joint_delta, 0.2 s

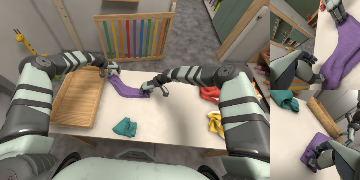R joints 94 13 36 73 0 -28 -97, 519 -30 16, 0 1 -100, 1 100 1, 17, tips 13 28 104, 17 58 105, 4 55 105, -11 52 102. L joints 94 26 40 60 6 -25 -82, 631 188 49, 1 0 -100, -62 79 0, 45, tips 13 -10 104, 18 -68 105, 3 -68 105, -10 -68 103. Torso joints 749. Base. Head 5 58. Camera 125 7 687, 52 5 -85, 9 -100 0

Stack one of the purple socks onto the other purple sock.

R500500500499500500500501t500500500i500501500m500500500r500500500 L490490500459497473501500t500500500i500499500m500500500r500500500 B500500500
